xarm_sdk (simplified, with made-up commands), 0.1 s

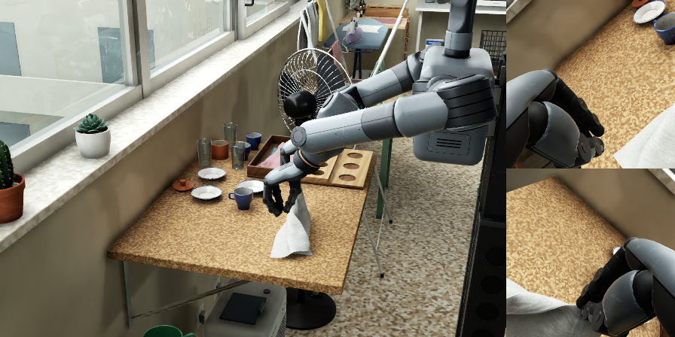R 423 156 136, 0 2 -100, 100 9 0, 0, tips 15 41 121, 23 47 124, 6 50 125, -13 48 121. L 413 325 134, 0 -3 -100, -100 3 0, 0, tips 16 -36 123, 24 -53 126, 6 -52 125, -13 -51 121. Base. Camera 92 1618 794, 27 -88 -39, -96 -29 0
right.set_servo_cartesian([423.2, 155.6, 136.0, -179.8, -1.2, 95.2])
right.set_gripper_position(0)
right.move_thumb(14.9, 41.4, 120.8)
right.move_index(23.5, 46.8, 123.7)
right.move_middle(5.6, 50.3, 125.3)
right.move_ring(-12.6, 47.9, 120.9)
left.set_servo_cartesian([412.5, 325.0, 134.0, 179.9, -1.7, -91.7])
left.set_gripper_position(0)
left.move_thumb(16.0, -36.2, 123.0)
left.move_index(23.9, -52.6, 125.6)
left.move_middle(5.6, -52.0, 125.3)
left.move_ring(-12.9, -51.1, 121.2)
base.move(0.0, 0.0, 0.0)

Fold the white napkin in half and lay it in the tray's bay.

right.set_servo_cartesian([435.9, 148.1, 113.4, -179.8, -1.1, 97.3])
right.move_thumb(20.9, 65.4, 108.8)
right.move_index(22.5, 29.2, 114.6)
right.move_middle(5.6, 38.6, 119.0)
right.move_ring(-13.1, 47.8, 120.9)
left.set_servo_cartesian([413.9, 324.6, 106.0, 179.6, -1.8, -90.5])
left.move_thumb(16.5, -39.8, 123.0)
left.move_index(23.9, -51.6, 124.6)
left.move_ring(-12.7, -51.0, 121.2)
base.move(-0.2, 0.0, 0.0)
